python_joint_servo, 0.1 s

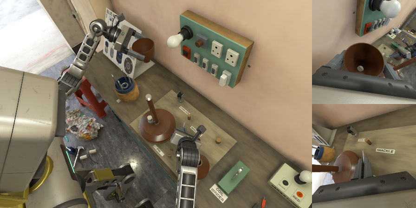R joints 34 26 -42 102 -124 60 16, 494 -10 860, 37 67 -64, 57 -71 -42, 5. L joints 41 50 -2 93 -92 80 -30, 543 318 1078, 61 -62 -50, -71 -70 0, 96. Torso joints 382. Base. Camera 298 -295 1624, 19 52 -83, 83 -54 -14
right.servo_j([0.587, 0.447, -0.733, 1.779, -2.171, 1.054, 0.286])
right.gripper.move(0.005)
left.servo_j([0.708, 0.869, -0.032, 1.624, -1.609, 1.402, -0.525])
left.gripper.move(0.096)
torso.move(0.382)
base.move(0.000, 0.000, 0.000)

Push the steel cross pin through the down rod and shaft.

right.servo_j([0.497, 0.456, -0.695, 1.878, -2.106, 1.037, 0.374])
right.gripper.move(0.000)
left.gripper.move(0.093)
